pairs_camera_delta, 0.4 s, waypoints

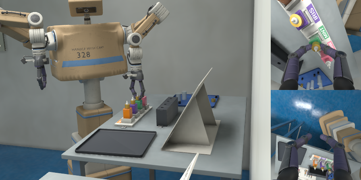R -443 -21 1534, 5 98 22, -4 -21 98, 23, tips 0 -20 146, 0 20 146. L 13 37 1725, 5 98 21, -64 -13 76, 18, tips 0 18 145, 0 -17 146. Base. Camera 1357, -5 -98 -21

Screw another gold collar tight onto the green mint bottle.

R: position x=+0 y=+0 z=+0 rotation rx=+0.0 ry=+0.0 rz=+0.1 grip=-1 index index_x=+0 index_y=+0 index_z=+0 | L: position x=-1 y=+1 z=+0 rotation rx=+0.5 ry=+8.7 rz=+1.9 grip=+1 thumb thumb_x=+0 thumb_y=+2 thumb_z=+0 index index_x=+0 index_y=-2 index_z=+0 | base forward=+0 left=+0 turn_left=+0.0
